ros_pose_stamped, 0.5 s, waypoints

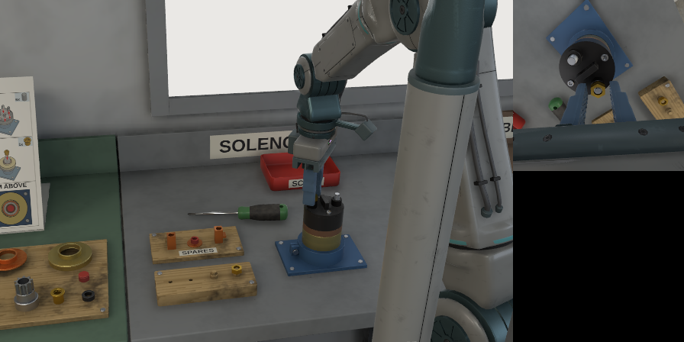R 483 146 138, 0 0 -100, -91 42 0, 27. Base. Camera -546 326 730, 88 -7 -47, -6 -100 3
pose: {position: {x: 0.4832, y: 0.1458, z: 0.1380}, orientation: {x: -0.540, y: 0.842, z: -0.002, w: 0.001}}
gripper: {position: 0.0272}
base: {forward: 0.0000, left: 0.0000, turn_left: 0.000}

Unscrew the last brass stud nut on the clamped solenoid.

pose: {position: {x: 0.4832, y: 0.1452, z: 0.1385}, orientation: {x: -0.522, y: 0.853, z: -0.003, w: 0.001}}
gripper: {position: 0.0002}
base: {forward: -0.0004, left: 0.0000, turn_left: 0.000}
